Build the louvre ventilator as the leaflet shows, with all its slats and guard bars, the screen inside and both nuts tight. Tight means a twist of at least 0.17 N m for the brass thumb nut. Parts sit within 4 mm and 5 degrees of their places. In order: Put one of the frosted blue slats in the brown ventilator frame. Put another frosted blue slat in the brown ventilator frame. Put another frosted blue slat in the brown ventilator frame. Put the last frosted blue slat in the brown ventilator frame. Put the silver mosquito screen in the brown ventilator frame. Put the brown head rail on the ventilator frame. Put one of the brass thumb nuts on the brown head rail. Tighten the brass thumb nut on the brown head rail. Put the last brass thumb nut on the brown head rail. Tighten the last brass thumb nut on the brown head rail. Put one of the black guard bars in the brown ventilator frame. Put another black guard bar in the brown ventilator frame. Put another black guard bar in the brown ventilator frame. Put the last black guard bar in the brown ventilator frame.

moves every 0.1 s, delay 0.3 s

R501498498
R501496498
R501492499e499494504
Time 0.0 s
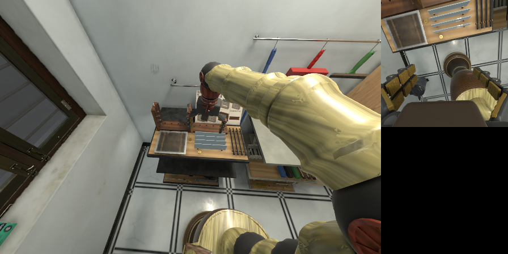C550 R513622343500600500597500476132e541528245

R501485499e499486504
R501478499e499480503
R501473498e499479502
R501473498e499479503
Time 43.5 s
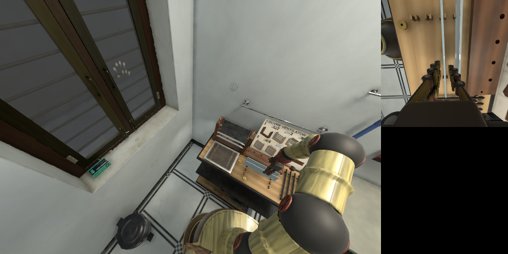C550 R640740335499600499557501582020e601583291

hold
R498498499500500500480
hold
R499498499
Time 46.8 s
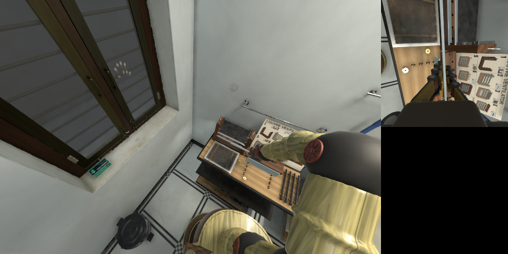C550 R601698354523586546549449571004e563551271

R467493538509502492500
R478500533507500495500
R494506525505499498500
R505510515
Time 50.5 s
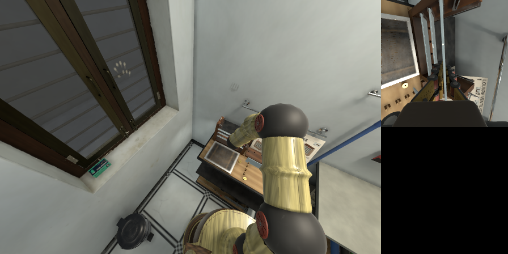C550 R585703386539571559541429558004e553561297

hold
R504505505
R508513511
R511517515
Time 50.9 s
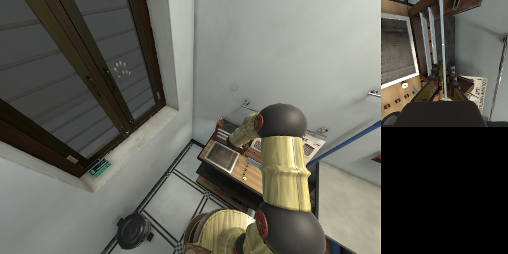C550 R585703387540571559540429558004e553561298

R511517515
R510514513
R508511509500499500514
R505505504
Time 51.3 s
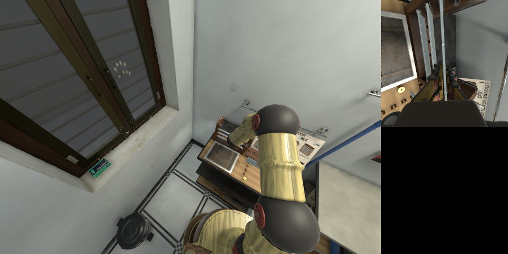C550 R588710392540571558541430558004e554566303

hold
hold
R500498499
hold
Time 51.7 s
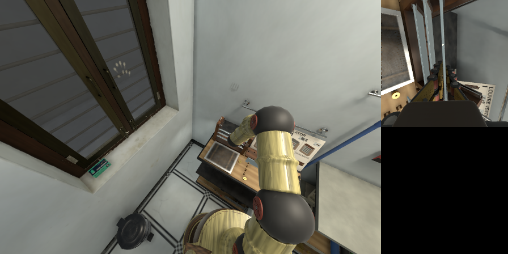C550 R590714395539571558540430559007e556571307

hold
hold
hold
hold
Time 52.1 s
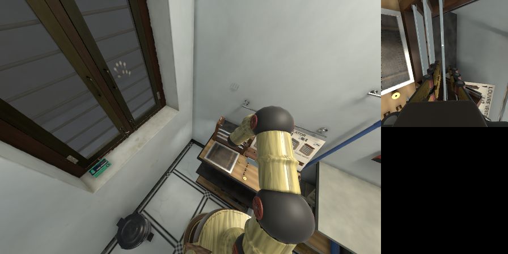C550 R590714396539571558540430559020e557572308

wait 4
R494488489
R490478478
R493472463498500502500
R502477450495500504500
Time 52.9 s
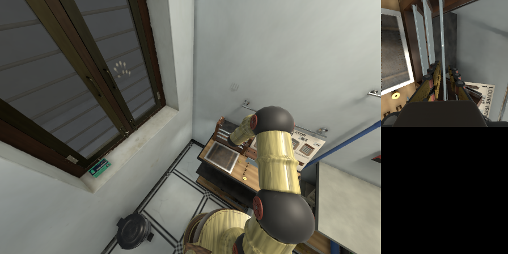C550 R590714396539571558540430559020e557572308

R517487444493498508500
R528498444491496512500
R531504448491497511500
R528504452491499508500
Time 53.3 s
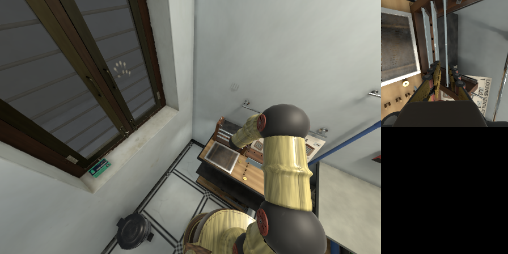C550 R588705382537574557542432561020e556560296

R525504457491500506500
R527504463490502504500
R529506467489503502500
R529508472489502502500
